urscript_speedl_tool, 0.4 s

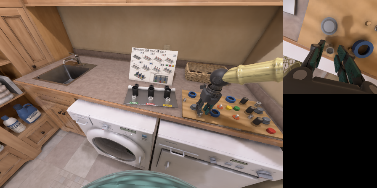R 378 490 427, 0 100 -1, 99 0 -11, 36. Base. Camera 558, 0 65 76, 100 0 0

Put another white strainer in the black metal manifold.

speedl(in_tool([0.000, -0.001, 0.023, 0.00, 0.00, 0.00]), a=5)
rq_move(172)
set_base([0.000, 0.000, 0.000])
